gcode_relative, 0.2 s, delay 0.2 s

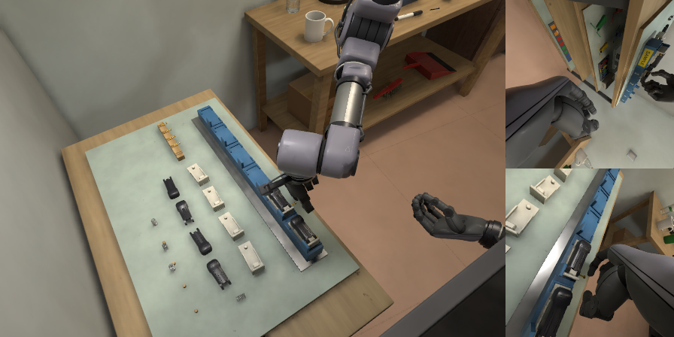R 215 -324 72, 16 41 -90, -77 -53 -37, 15, tips 15 26 109, 23 68 110, 5 43 74, -11 40 66, -27 38 59. L 100 -61 41, -45 -80 40, -11 50 86, 10, tips 15 -34 124, 22 -59 125, 5 -59 125, -12 -60 122, -31 -61 110. Base. Camera 614 -269 707, -57 -25 -78, -34 94 -5

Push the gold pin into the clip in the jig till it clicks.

T1 G91 G1 X0.4 Y1.2 Z0.1 A0.0 B0.0 C0.0 S16.8
T2 G91 G1 X0.0 Y0.0 Z0.0 A0.0 B0.0 C0.0 S9.6
